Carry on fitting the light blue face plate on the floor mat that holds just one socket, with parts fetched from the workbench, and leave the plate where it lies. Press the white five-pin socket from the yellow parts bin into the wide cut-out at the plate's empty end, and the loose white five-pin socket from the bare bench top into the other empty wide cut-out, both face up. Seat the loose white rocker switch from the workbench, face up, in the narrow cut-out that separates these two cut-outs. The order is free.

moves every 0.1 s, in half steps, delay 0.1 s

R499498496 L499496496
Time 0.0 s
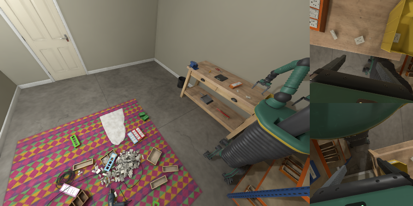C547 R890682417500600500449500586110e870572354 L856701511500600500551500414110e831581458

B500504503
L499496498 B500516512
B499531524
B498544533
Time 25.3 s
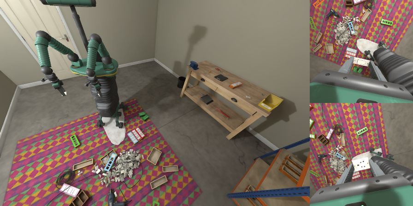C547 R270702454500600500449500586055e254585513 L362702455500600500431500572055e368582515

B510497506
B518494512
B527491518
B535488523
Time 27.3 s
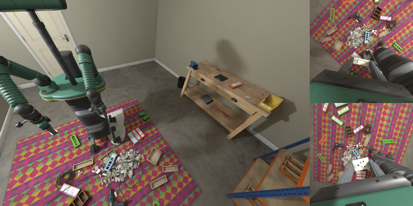C547 R314702342500600501416500554055e274585389 L396702384500600500406500534055e376582440

B512496508
hold
hold
B500500500
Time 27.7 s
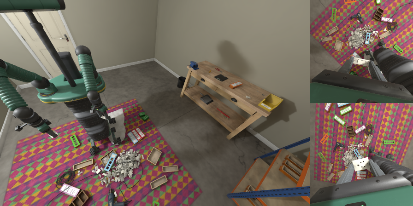C547 R316702339500600501415500553055e276585385 L398702382501600500405501533055e377582438

R501502504 L501504504
R502510499e501510497 L502510499e501510497
R499518498e499516498 L501518497e500516500
R498522501e500524500 L498522501e500524500
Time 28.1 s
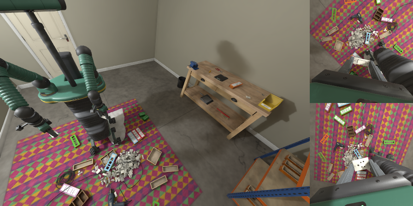C547 R316704339500600500415500553055e276587385 L398704382500600500405500533055e377584438

R499528503e500528500 L497528503e500528500
R499534503e500536500 L497534503e500534500
R499542503e500540500 L499542503e500540500
R498548501e501544497 L501548502e501544497
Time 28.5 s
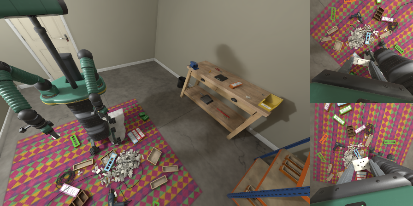C547 R316711339500600500415500553055e276594385 L398711383500600500405501533055e377591438

R500552500e502546495 L501552502e502546495
R501548502e501544497 L498550501e503544497
R499546503e502542499 L498546501e502544499
R499542503e500542500 L499542503e500542500
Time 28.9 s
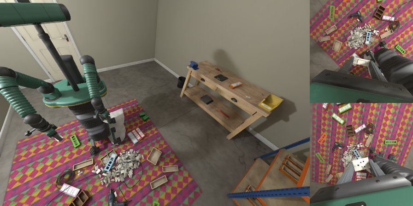C547 R316721339500600500415500553055e276603384 L398721382500600500405500533055e378601437

R499542503e500542500 L499540503e498542501
R499542503e500542500 L501540502e498542501
R499542503e500542500 L501542502e500542500
R499544503e499542498 L498544501e502542499
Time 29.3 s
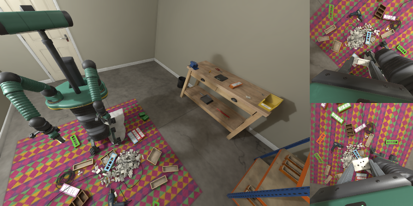C547 R316730339500600500415500553055e276612384 L398730383500600500405500533055e378610437

R499542503e499542498 L498544501e502542499
R501540502e500542500 L499540503e500542500
R500542500e500542500 L499542503e500542500
R498542501e500542500 L499542503e500542500
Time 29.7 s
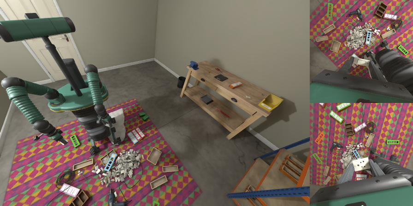C547 R316739339500600500415500553055e276621384 L398739383500600500405500533055e378619437

R499542503e500542500 L501542502e500542500
R499544503e500542500 L501544502e499542498
R499544503e502542499 L498544501e499542498
R499542503e500542500 L498542501e500542500
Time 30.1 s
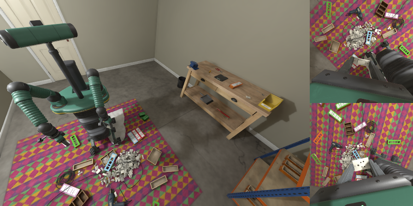C547 R316748339500600500415500553055e276630384 L398748383500600500405500533055e378628437

R499540503e500542500 L499540503e501542502
R498540501e500542500 L499540503e501542502
R500544500e501544497 L499544503e500542500
R501544502e502544499 L500544500e499542498
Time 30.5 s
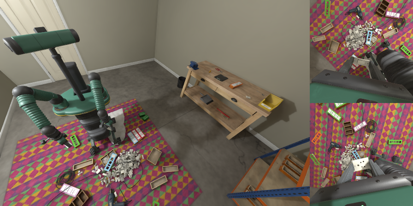C547 R316757339500600500415500553055e276639384 L398757383500600500405501533055e378636437

R501542502e500542500 L500542500e500542500
R498542501e500542500 L499544503e500542500
R498542501e500542500 L499542503e500542500
R499544503e500542500 L499544503e500542500
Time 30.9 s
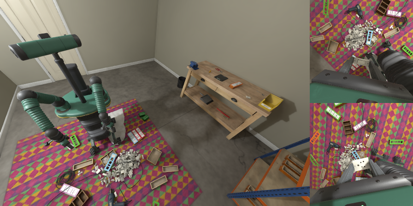C547 R316766339500600500415500553055e276648384 L398766383500600500405500533055e378646437

R499544503e500542500 L500544500e500542500
R499544503e500542500 L499544503e500542500
R500542500e500542500 L499542503e500542500
R500542500e500542500 L499542503e500542500
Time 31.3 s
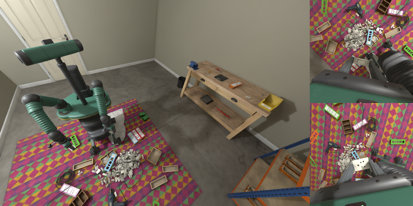C547 R316775339500600500415500553055e276657384 L398775383500600500405500533055e378655437

R499544503e500542500 L500544500e500542500
R499542503e500542500 L500542500e500542500
R501542502e500542500 L500542500e500542500
R500540500e500542500 L499540503e501542502
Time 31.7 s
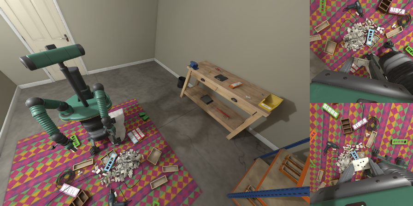C547 R316784339500600500415500553055e276666384 L398784382500600500405500533055e378664437

R498542501e500542500 L499542503e500542500
R498542501e500542500 L499542503e500542500
R499542503e500542500 L498542501e500542500
R501536502e499540503 L500536500e499540503
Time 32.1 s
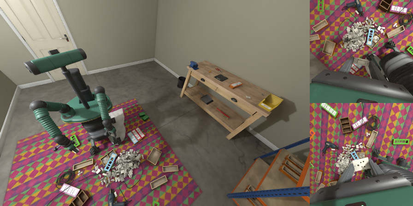C547 R316793339500600500415500553055e276675384 L398793383500600500405500533055e378672437

R501530502e498536505 L500530500e496536506
R498522501e499528503 L499524503e497528503
R498516501e500518500 L499518503e498518501
R499510503
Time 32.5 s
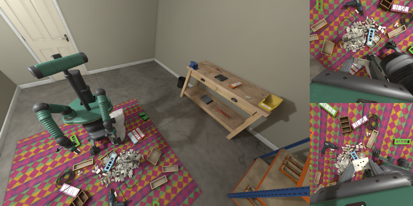C547 R316798339500600500415500553055e276681385 L398798383500600500405501533055e377678438

R499506503
hold
hold
L499504503
R500506500 L499506503
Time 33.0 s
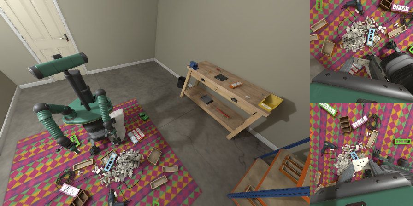C547 R316798339500600500415500553055e276681385 L398798383500600500405500533055e377679438

R500512500e500512500 L499512503e500510500
R499518503e500518500 L500518500e501520502
R499524503e499524503 L500524500e501526502
R498530501e500530500 L500530500e500530500
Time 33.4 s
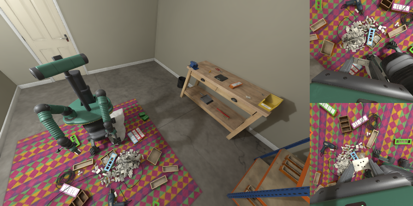C547 R316802339500600500415500553055e276685385 L398801383500600500405501533055e377682438

R500538500e500538500 L499538503e500538500
R501544502e502542499 L498544501e500542500
R501550502e501544497 L498550501e501544497
R498554501e502546493 L498556501e502546493
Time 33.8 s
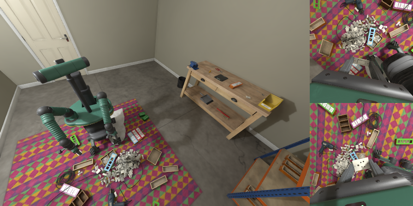C547 R316811339500600500415500553055e276693384 L398811383500600500405500533055e377691437

R498550501e501544497 L501550502e501544497
R501544502e500542500 L501544502e500542500
R501540502e500542500 L501540502e501540502
R498542501e500542500 L500542500e500540500
